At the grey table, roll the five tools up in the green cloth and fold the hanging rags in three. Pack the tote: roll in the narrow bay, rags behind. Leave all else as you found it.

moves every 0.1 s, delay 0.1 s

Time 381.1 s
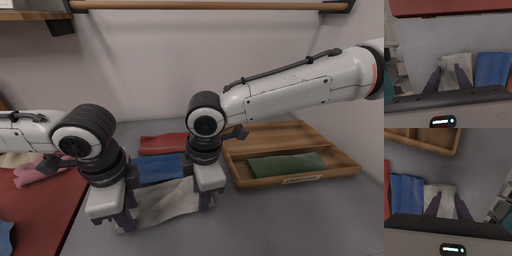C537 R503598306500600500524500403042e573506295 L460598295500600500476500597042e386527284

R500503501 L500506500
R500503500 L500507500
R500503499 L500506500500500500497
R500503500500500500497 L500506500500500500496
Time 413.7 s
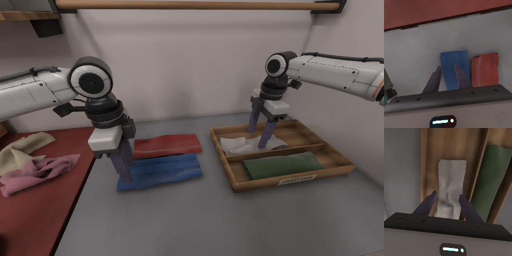C537 R557592361499600501516501401073e592522294 L453588320500600500484500599041e387531285

R498489499
R499491499500500500494
R499493499
R499495499
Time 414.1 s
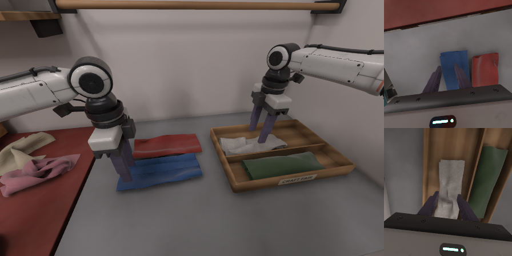C537 R557587361499600501516501401060e592520294 L453588320500600500484500599041e388531285

R499497500
hold
R500500500
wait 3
R500502498
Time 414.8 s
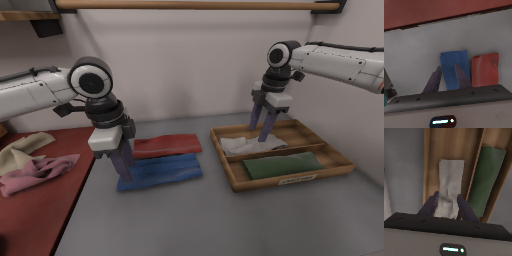C537 R556586361499600501516501401060e592520294 L453588320500600500484500599041e388531285

R501503496500500499495
R501505495
R500506495499500500500
R500508495
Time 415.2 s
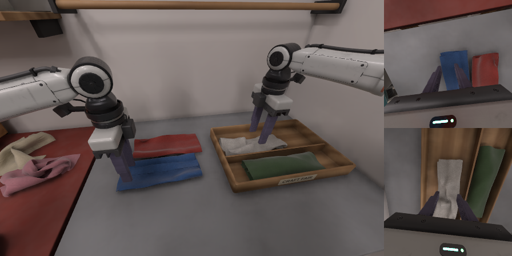C537 R556588359500600501516501401055e593520293 L453588320500600500484500599041e388531285

R501509496499500500500
R501509496e501500500
R500509497499500500500
R500509498
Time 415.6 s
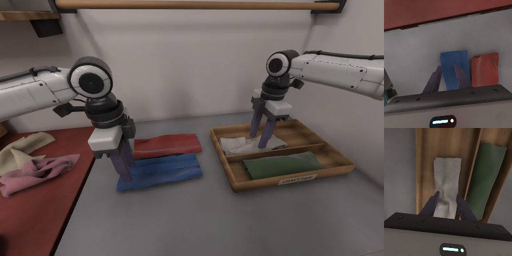C537 R557591357500600499516499401055e594521293 L453588320500600499484500599041e387531285

R500510499
R501509500
R500507500
R500505500
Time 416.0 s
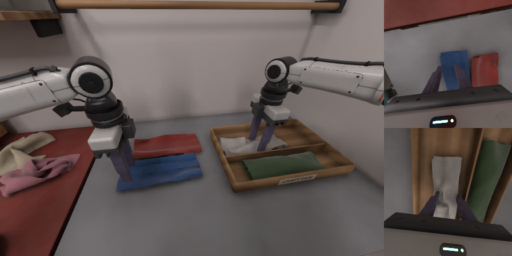C537 R557596357500600499516499401055e595523293 L453587320500600500484500599041e387531285

R500504500
hold
R500501500
hold
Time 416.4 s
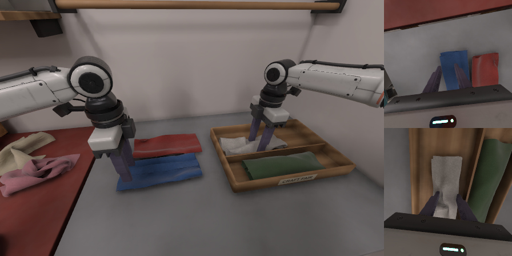C537 R557597357500600499516499401055e595523293 L453588320500600500484500599041e388531285

hold
R500502500500500500497
R500504500500500500496
R500506499500500500509
R500506499
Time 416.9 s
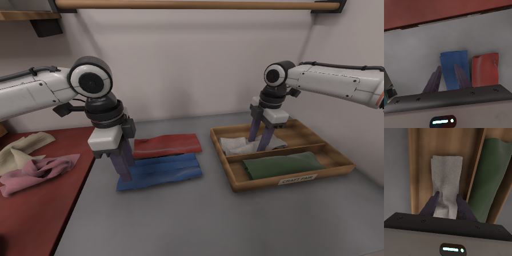C537 R557598357500600499516499401055e595524293 L453588320500600500484500599041e388531285

R500506499
R500507500
R500506500
R500505499
R500504499
hold
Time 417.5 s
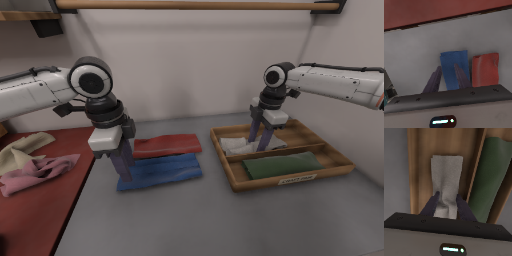C537 R557598357500600500516500401053e595524293 L453588320500600500484500599041e388531286

R500503500499500499505
hold
R500503500499500500500
hold
hold
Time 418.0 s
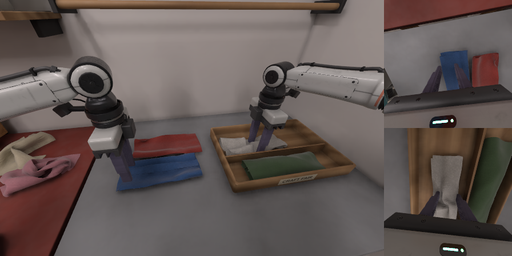C537 R557598357501600499516499401059e595524293 L453588320500600500484500599041e388531286

hold
hold
hold
hold
R501504500
hold
hold
hold
R500503499
hold
hold
R501504500
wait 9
R501503500
hold
hold
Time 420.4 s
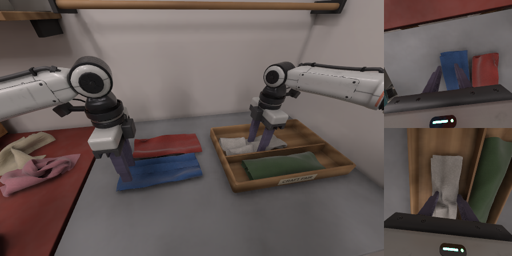C537 R557598357500600499516499401058e595524293 L453587320500600500484500599041e388531286

R500504499
hold
hold
hold
R501503500
hold
hold
hold
R500504499
hold
hold
hold
R501503500
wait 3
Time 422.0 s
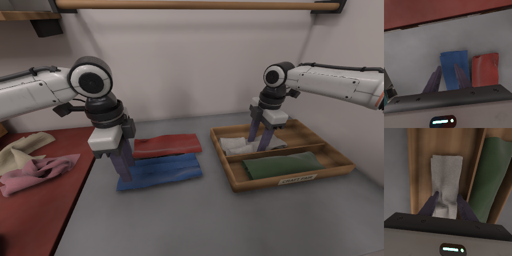C537 R557598357500600500516500401058e595524293 L453587320500600500484500599041e388531286

hold
R500504499
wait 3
R501503500499500500504
R501502501
R500502502499500500508
R500503502
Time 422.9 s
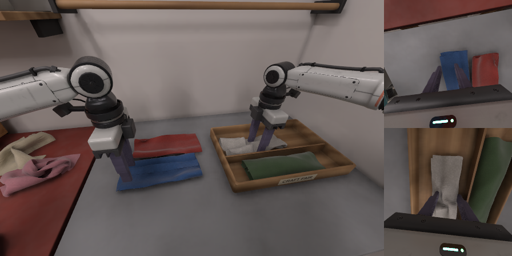C537 R557598357500600499516499401058e595524293 L453587320500600500484500599041e388531286

R500503502499500499509
R500503503
R500504503500500500504
R500504502
